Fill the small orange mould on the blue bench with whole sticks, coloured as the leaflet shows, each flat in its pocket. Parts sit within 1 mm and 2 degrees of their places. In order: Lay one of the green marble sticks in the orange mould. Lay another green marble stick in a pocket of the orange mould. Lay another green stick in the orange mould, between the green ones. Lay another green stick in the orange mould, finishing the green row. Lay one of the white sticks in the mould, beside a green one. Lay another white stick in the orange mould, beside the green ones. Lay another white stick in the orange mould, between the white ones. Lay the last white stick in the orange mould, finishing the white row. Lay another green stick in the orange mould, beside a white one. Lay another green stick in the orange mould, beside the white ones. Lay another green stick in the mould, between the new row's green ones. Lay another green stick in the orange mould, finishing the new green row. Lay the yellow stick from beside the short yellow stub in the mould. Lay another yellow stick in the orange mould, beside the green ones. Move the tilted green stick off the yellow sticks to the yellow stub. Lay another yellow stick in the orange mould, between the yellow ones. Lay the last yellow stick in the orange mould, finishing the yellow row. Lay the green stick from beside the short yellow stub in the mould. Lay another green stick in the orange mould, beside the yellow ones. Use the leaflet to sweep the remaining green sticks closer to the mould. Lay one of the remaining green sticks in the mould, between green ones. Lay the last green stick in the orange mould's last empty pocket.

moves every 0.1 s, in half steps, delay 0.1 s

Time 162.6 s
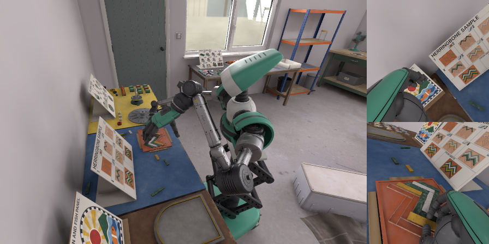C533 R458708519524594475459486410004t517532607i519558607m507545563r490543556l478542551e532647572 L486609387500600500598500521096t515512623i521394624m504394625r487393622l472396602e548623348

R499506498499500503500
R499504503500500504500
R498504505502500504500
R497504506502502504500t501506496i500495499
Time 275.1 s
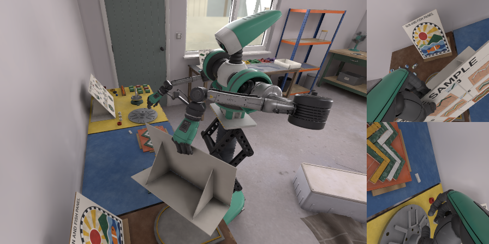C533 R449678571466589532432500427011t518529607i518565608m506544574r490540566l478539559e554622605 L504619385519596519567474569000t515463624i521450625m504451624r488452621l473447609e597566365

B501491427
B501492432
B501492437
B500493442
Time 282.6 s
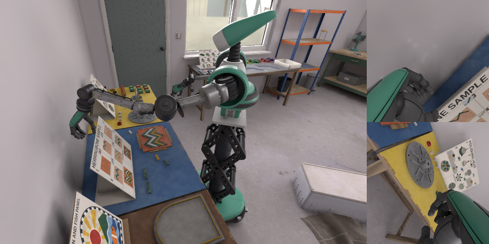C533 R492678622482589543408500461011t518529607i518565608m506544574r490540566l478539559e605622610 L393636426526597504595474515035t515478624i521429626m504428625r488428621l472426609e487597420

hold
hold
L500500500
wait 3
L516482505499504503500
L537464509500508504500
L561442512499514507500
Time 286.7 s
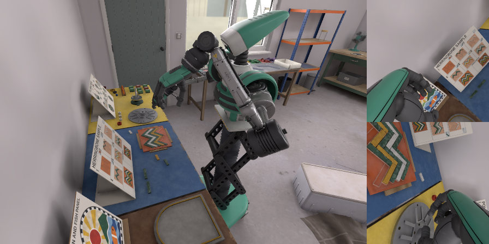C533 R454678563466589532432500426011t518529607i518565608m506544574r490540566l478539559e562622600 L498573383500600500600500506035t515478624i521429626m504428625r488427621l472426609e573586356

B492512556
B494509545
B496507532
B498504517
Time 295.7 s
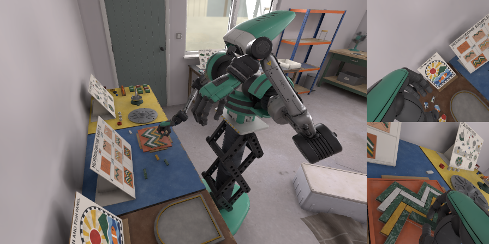C533 R473703509483598493410488542004t518533607i518558608m506545563r490542556l478542551e536633577 L524573365500600500597500526035t515478624i521429626m504428625r488427621l472426609e602586352

hold
hold
hold
R495510507e495494503
R492520514498500501500
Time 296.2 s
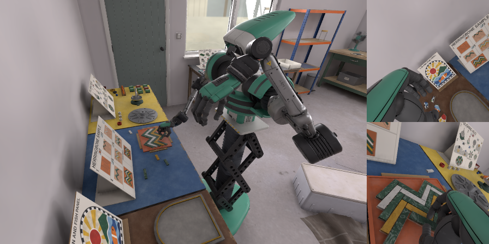C533 R473704510483598493410488542004t518533607i518558608m506545563r490542556l478542551e536633577 L524573365500600500597500526035t515478624i521429626m504428625r488427621l472426609e602586352

R491520512
R494514506
R495508503
R496508502500498500500
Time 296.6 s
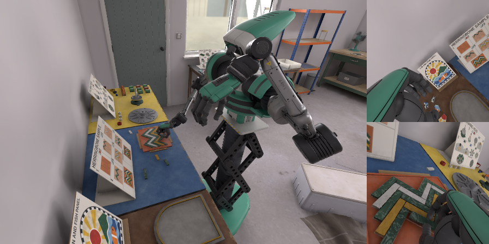C533 R471708511483598492410488542004t518533607i518558608m506545563r490542556l478542551e536632577 L524573365500600500597500526035t515478624i521429626m504428625r488427621l472426609e602586352

R499506498
R500504496498500501500
R502502495496500502500
R502502495495500503500
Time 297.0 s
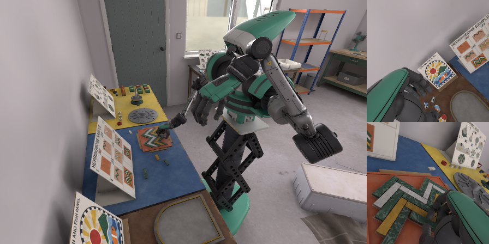C533 R471709511482598492410487542004t518533607i518558608m506545563r490542556l478542551e536633576 L524573365500600500597500526035t515478624i521429626m504428625r488427621l472426609e602586352

hold
hold
hold
Rt500503499i501497499
Rt500499500i500499500
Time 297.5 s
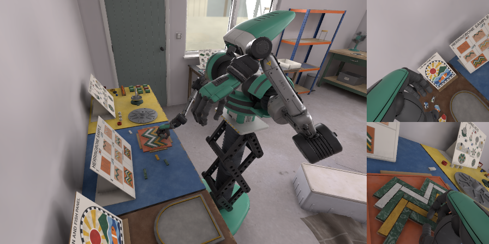C533 R471709510481598490410487542004t518533607i518559608m506545563r490542556l478542551e536633577 L524573365500600500597500526035t515478624i521429626m504428625r488427621l472426609e602586352

Ri500501500
Rt500498500i500502500
Rt500497500i500503500
Rt500496500i499504500m500500501
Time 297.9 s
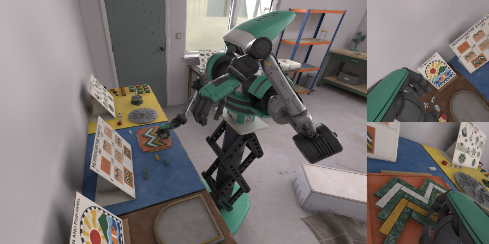C533 R471709510482598490410487542006t518532607i518560608m506545563r490542556l478542551e536633577 L524573365500600500597500526035t515478624i521429626m504428625r488427621l472426609e602586352

Ri499505500m500499504r500499502l500499501
Rt500499500m500498507r500498506l501498505
Rm500499507l500499503
Rm500500506l500499502
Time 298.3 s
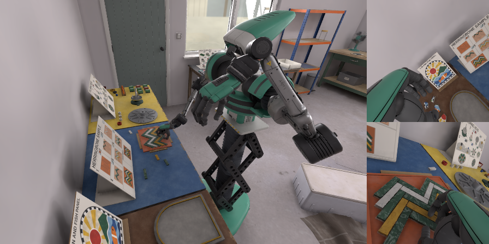C533 R471709510481598490410487542010t518529607i517565608m506543569r490540561l478540555e536633577 L524573365500600500597500526035t515478624i521429626m504428625r488427621l472426609e602586352

Rm500501505r500500502l501498503
Ri500500499r500500502
Rr500500502
Rr500500502l500500501
Rr500500502l500501501
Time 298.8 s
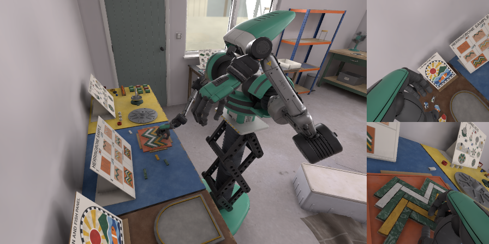C533 R471709510481598490410487542011t518529607i517565607m506544574r490540564l479538558e536633577 L524573365500600500597500526035t515478624i521429626m504428625r488427621l472426609e602586352

R500488496499498498500
R498466488499496498500l500501501
R487454459499486498500l500500501
R475460418498472496500
R466476384497462495500
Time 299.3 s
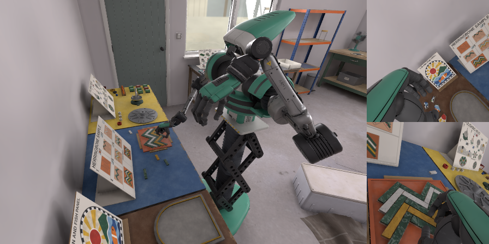C533 R470703507483598488408488538011t518529607i517566607m506544574r490540566l479539559e535632577 L524573365500600500597500526035t515478624i521429626m504428625r488427621l472426609e602586352

R462490373496458493500e454526436
R461496371496458493500e449520428
R461498371496458493500e450516422
R463498370496458493500e451512415
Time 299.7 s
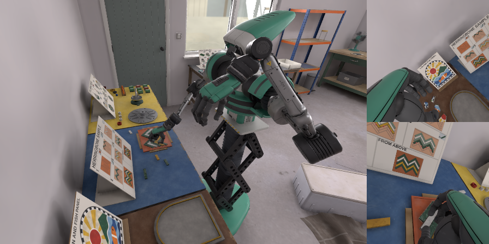C533 R462700478493598482400494508011t518529607i517566607m506544574r490540566l479539559e524638560 L524573365500600500597500526035t515478624i521429626m504428625r488427621l472426609e602585352

R463500370496458493500e450504409
R464502381497460495500e453498410
R469502398498466496500e460492419
R478508427498476496500
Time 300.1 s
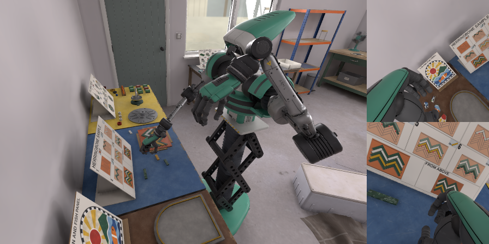C533 R456701455502598480402498482011t518529607i517566607m506544574r490540566l479539559e516638545 L524573365500600500597500526035t515478624i521429626m504428625r488427621l472426609e602585352

R487512455499486498500
R495512478499492498500
R500506491
hold
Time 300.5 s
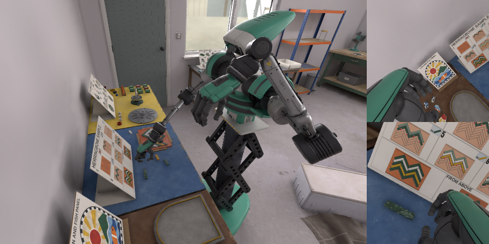C533 R453703444507598480405500470011t518529607i517566607m506544574r490540566l479539559e512637535 L524573365500600500597500526035t515478624i521429626m504428625r488427621l472426609e602586352

R500500500
hold
R500504484
R505512456
